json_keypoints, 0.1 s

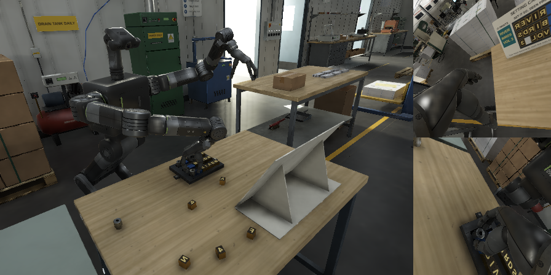R 491 -102 44, 0 0 -100, -97 -26 0, 31, tips 15 24 124, 24 70 125, 6 70 125, -10 40 66, -21 39 60. L 540 339 356, 0 0 -100, -100 1 0, 96, tips 15 12 123, 21 -106 124, 4 -106 125, -13 -107 122, -28 -104 102. Base. Camera 980 -852 612, -44 79 -42, 88 47 -4
{"right": {"points": [490.7, -102.0, 163.6, 515.2, -95.8, 43.5, 466.1, -109.1, 43.6], "thumb": [15.1, 23.9, 124.4], "index": [23.7, 69.6, 125.0], "middle": [6.4, 70.0, 125.3], "ring": [-9.7, 40.2, 65.8], "little": [-21.1, 38.7, 59.9]}, "left": {"points": [539.9, 338.6, 476.2, 482.1, 339.3, 356.2, 598.1, 338.3, 356.3], "thumb": [15.1, 12.0, 123.1], "index": [21.1, -105.7, 124.2], "middle": [4.0, -106.2, 125.3], "ring": [-12.5, -106.9, 121.5], "little": [-28.1, -104.4, 102.2]}, "base": [0.0, 0.0, 0.000]}

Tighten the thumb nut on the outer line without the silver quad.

{"right": {"points": [489.8, -101.8, 163.1, 511.9, -96.6, 43.1, 468.2, -108.3, 43.0], "thumb": [15.1, 27.9, 124.4], "index": [23.7, 67.1, 124.9], "middle": [6.4, 66.0, 125.2], "ring": [-9.7, 40.3, 65.8], "little": [-20.8, 38.6, 60.0]}, "left": {"points": [539.8, 338.8, 476.3, 482.0, 339.5, 356.2, 598.0, 338.5, 356.4]}, "base": [0.1, 0.0, 0.000]}
